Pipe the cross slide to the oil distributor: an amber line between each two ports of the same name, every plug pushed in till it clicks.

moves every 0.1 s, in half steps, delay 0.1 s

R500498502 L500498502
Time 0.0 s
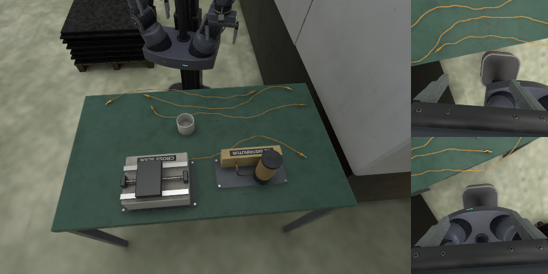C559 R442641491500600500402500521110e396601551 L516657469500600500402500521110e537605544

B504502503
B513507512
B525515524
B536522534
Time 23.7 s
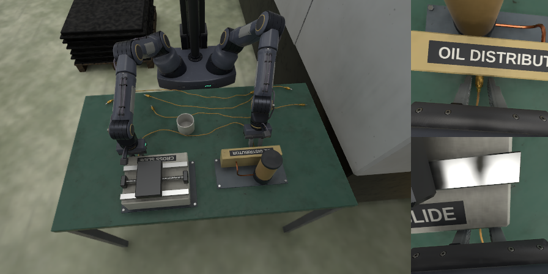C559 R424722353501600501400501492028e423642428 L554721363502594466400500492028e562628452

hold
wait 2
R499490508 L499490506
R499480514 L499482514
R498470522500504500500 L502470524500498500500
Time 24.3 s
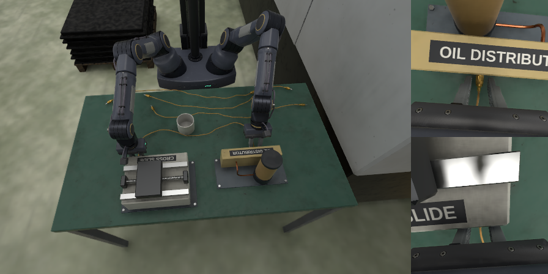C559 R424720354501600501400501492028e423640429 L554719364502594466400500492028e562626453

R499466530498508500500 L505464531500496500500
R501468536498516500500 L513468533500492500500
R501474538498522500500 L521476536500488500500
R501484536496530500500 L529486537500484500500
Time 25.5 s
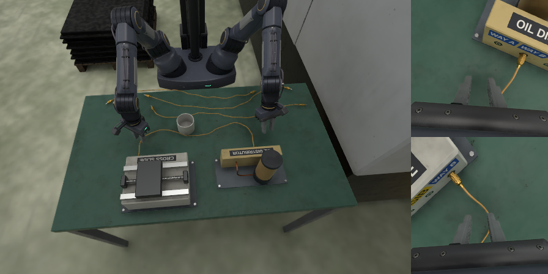C559 R425713374496600493417501556028e425618448 L572712385514594468409499458028e563615470

R501500534496536504500 L535500535502480498500
R501498534496538504500 L535498535500480500500
R501498534498538504500 L535498533500480500500
R501498534498538504500 L535500533500480500500
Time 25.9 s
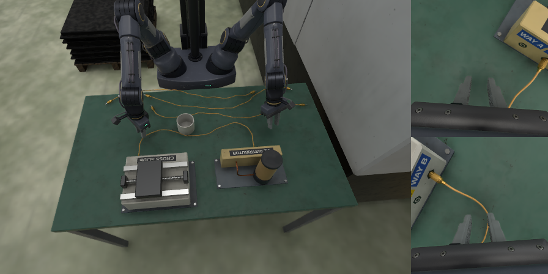C559 R425713381491599492435500576028e428614453 L580712392519594471417500445028e563613473

R501500534498538504500 L535500533500480500500
R501500536498538504500 L535500533500478500500
R501498536498538504500 L535498535500478500500
R501498536497538506500 L535498535500480500500
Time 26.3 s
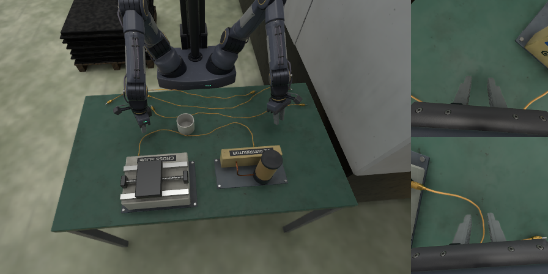C559 R426713388486599493459500591028e432611457 L588713398523594475426500432028e564612476

R501498534497536506500 L535500533500480500500
R501500534500536504500 L535500533500480500500
R501500536500538504500 L535500535500480498500
R501500538499540506500 L535498535500480498500
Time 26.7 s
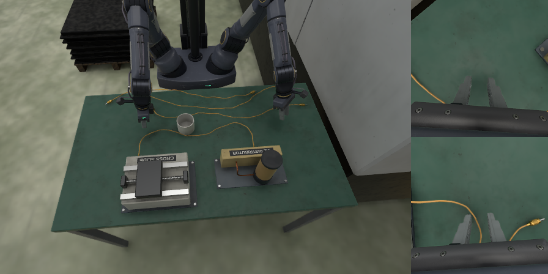C559 R426713395481598497486500599028e436610461 L595713405527594478437500422028e564611479

R501500538499538506500 L535498535500480500500
R501500536500538504500 L535500535500480500500
R501498536502538504500 L535500535500478500500
R501498536502538504500 L533500533500480500500
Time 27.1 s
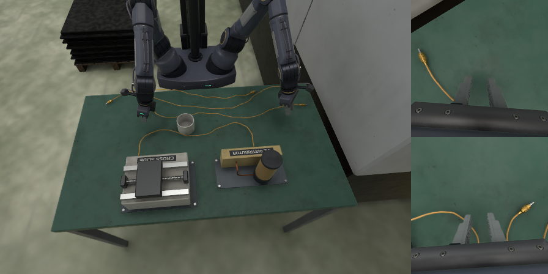C559 R426713403477597503514500599028e440608463 L603713412530594482449500414028e565610481

R501500538501538506500 L533498535500480500500
R503500538501538506500 L533498535500480500500
R503500538502538504500 L535498535500480500500
R503500538502538504500 L537502535500478500500
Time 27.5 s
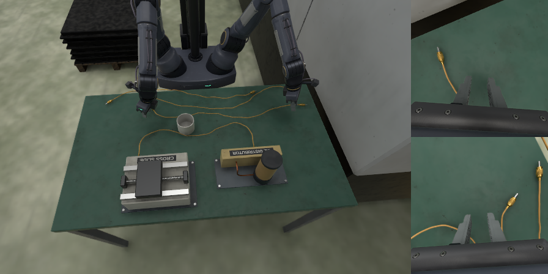C559 R427713412475596512545501589028e444608466 L611713420532594488465500406028e566610483

R503502540504538504500 L535504535500478500500
R503508540504538504500 L535508535500480500500
R500514542504538504500 L539514539500480500500
R504520545504538502500 L543520542500480500500
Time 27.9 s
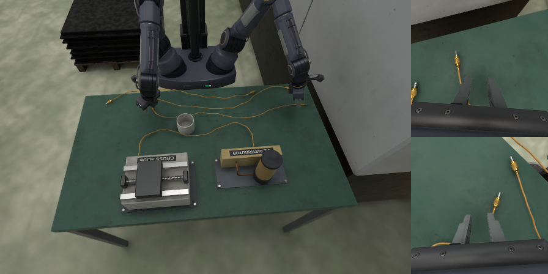C559 R428716420477595521568500573028e448608466 L620716428533594493480500402028e567610483

R504524545502536502500 L541522542500482498500
R502524542504534502500 L539522539500482498500
R503518534504528502500 L531518533500484500500
R502514526502520502500 L522512524500488500500
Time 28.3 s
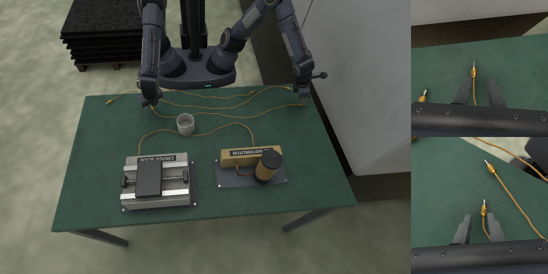C559 R429720427481594528582500557028e450609465 L627720435534594497491500400028e569612481

R501508516500512500500 L513506515500494500500
R499504510500506500500 L505502508
hold
L498498502
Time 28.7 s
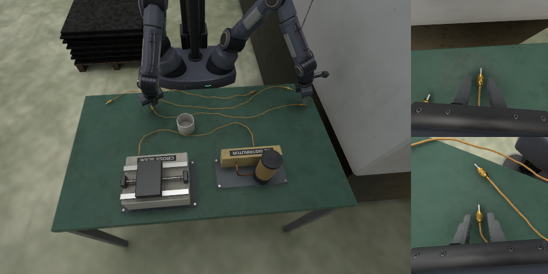C559 R429721429482594529585501552028e451609465 L629721437534594498494500400028e570613481

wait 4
L496498500
R498500502
L498498502
hold
hold
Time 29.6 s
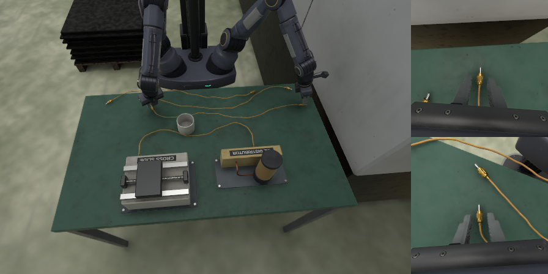C559 R429721429481594529585501553028e451609465 L629721437534594498493500400028e570613481

R498512502500504498500 L500510500500498500500
R498526500 L500524500
R498534500502504500500 L500532500500498500500
R498534502500504500500 L500534500500498500500
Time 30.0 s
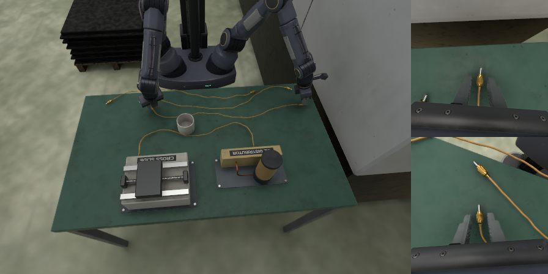C559 R429726429483594530586500550028e452611461 L629726436534594498495500400028e571615477

R498526502 L500526502
R500516502 L498516502
R498508502
hold
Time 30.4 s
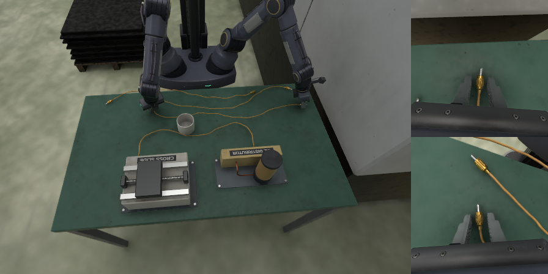C559 R429730429483594530587500550028e453613458 L629730436534594499495500400028e572617474

hold
R500498502500500500472 L500498502500500500472
hold
hold
R498500502
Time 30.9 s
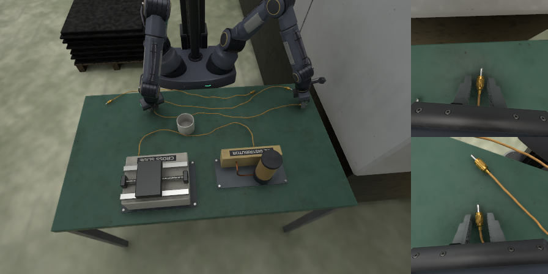C559 R429730429483594530587500550014e453613458 L629730436534594499495500400024e572617474

hold
hold
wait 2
R498492500 L498490500
R498484500500498500500 L496482500
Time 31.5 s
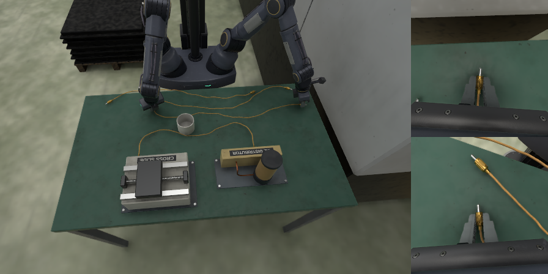C559 R429729429483594530587500550012e453613458 L629729436534594499495500400012e572616475

R500474496500492500500 L492472495500504498500
R501470492500486500500 L489468493500508498500
R503468484500476500500 L483468485500512500500
R506470478500470500500 L478470480500516500500
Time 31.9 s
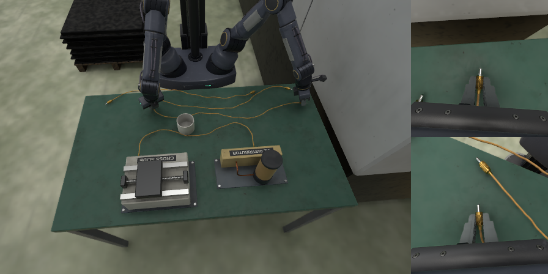C559 R429724427480594528581500558012e452611462 L627724434534594497490500400012e570614478

R506474474500464500500 L474472476500520500500
R506478474500462500500 L472476476500520500500
R506478472500462498500 L470478473500520500500
R506480474500462498500 L472478474500520500500
